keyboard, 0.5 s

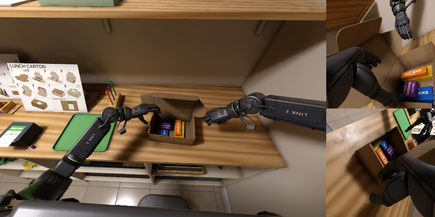R 252 500 325, 15 95 26, -99 15 2, 32, tips 12 17 104, 18 62 106, 4 62 106, -10 62 102, -23 64 92. L -53 492 354, 55 82 17, -74 57 -37, 79, tips 13 6 104, 18 -85 105, 3 -85 105, -10 -85 102, -23 -82 89. Base. Head 3 50. Camera 632, 0 77 64, 100 0 0

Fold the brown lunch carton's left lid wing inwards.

R> x1 L> a27 r9 k10 q8 l16
